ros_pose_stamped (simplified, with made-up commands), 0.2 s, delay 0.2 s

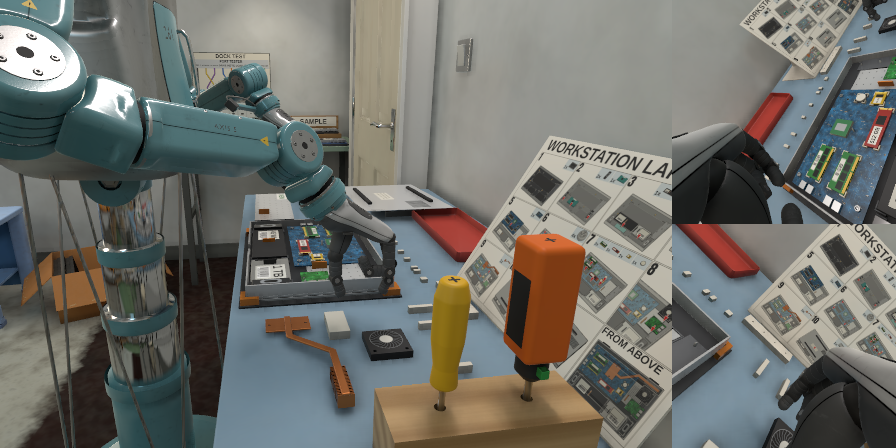R 404 -324 65, 1 0 -100, 100 0 1, 32, tips 15 12 125, 15 75 125, 6 43 75. L 331 138 154, 0 0 -100, -91 42 0, 11, tips 18 -28 106, 17 -65 107, 6 -44 74. Base. Camera 267 -908 348, 15 94 -30, 99 -16 0
right_pose: {position: {x: 0.4041, y: -0.3243, z: 0.0654}, orientation: {x: 0.707, y: 0.707, z: 0.000, w: 0.003}}
right_gripper: {position: 0.0320}
right_thumb: {thumb_x: 0.0151, thumb_y: 0.0123, thumb_z: 0.1245}
right_index: {index_x: 0.0151, index_y: 0.0753, index_z: 0.1255}
right_middle: {middle_x: 0.0059, middle_y: 0.0434, middle_z: 0.0747}
left_pose: {position: {x: 0.3306, y: 0.1376, z: 0.1538}, orientation: {x: 0.538, y: -0.843, z: 0.000, w: 0.001}}
left_gripper: {position: 0.0113}
left_thumb: {thumb_x: 0.0176, thumb_y: -0.0282, thumb_z: 0.1064}
left_index: {index_x: 0.0175, index_y: -0.0654, index_z: 0.1073}
left_middle: {middle_x: 0.0063, middle_y: -0.0437, middle_z: 0.0742}
base: {forward: 0.0000, left: 0.0000, turn_left: 0.000}

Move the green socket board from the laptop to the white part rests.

right_pose: {position: {x: 0.3867, y: -0.2841, z: 0.0648}, orientation: {x: 0.707, y: 0.707, z: 0.000, w: 0.003}}
right_gripper: {position: 0.0216}
right_thumb: {thumb_x: 0.0150, thumb_y: 0.0173, thumb_z: 0.1246}
right_index: {index_x: 0.0152, index_y: 0.0719, index_z: 0.1255}
right_middle: {middle_x: 0.0059, middle_y: 0.0433, middle_z: 0.0736}
left_gripper: {position: 0.0118}
left_thumb: {thumb_x: 0.0171, thumb_y: -0.0278, thumb_z: 0.1060}
left_index: {index_x: 0.0172, index_y: -0.0655, index_z: 0.1073}
left_middle: {middle_x: 0.0063, middle_y: -0.0437, middle_z: 0.0743}
base: {forward: 0.0001, left: 0.0002, turn_left: 0.000}
